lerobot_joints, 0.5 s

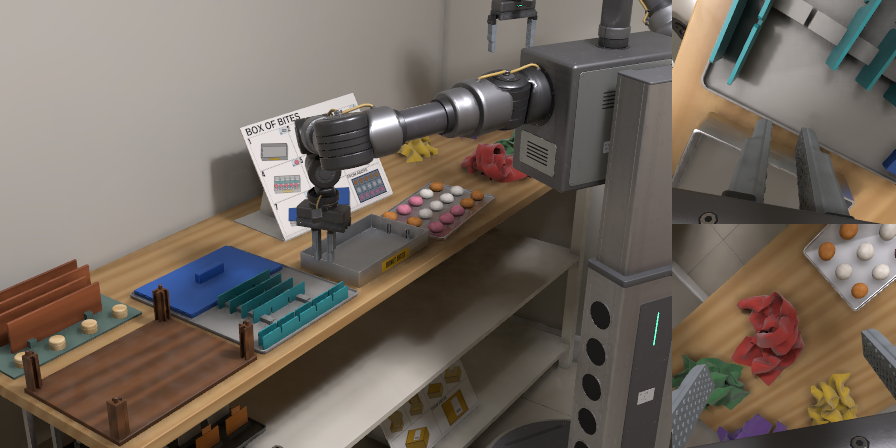R joints 133 6 -125 77 -74 48 154, 569 -128 411, 0 0 -100, 0 100 0, 110. L joints 99 100 -115 119 -76 -9 60, 255 577 82, 0 0 -100, 74 67 0, 19. Torso joints 759. Camera -1440 1386 991, 82 -41 -41, -45 -90 -1
{"right_j1.pos": 133.4, "right_j2.pos": 5.8, "right_j3.pos": -124.8, "right_j4.pos": 76.5, "right_j5.pos": -73.6, "right_j6.pos": 48.4, "right_j7.pos": 154.1, "right_grip.pos": 100, "left_j1.pos": 98.9, "left_j2.pos": 99.7, "left_j3.pos": -114.7, "left_j4.pos": 118.6, "left_j5.pos": -76.4, "left_j6.pos": -8.7, "left_j7.pos": 60.1, "left_grip.pos": 18, "t1.pos": 758.6}

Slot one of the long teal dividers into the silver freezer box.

{"right_j1.pos": 133.5, "right_j2.pos": 5.8, "right_j3.pos": -124.8, "right_j4.pos": 76.4, "right_j5.pos": -73.7, "right_j6.pos": 48.6, "right_j7.pos": 154.0, "right_grip.pos": 100, "left_j1.pos": 84.6, "left_j2.pos": 115.1, "left_j3.pos": -106.8, "left_j4.pos": 110.9, "left_j5.pos": -68.6, "left_j6.pos": -5.4, "left_j7.pos": 24.2, "left_grip.pos": 18, "t1.pos": 757.3}
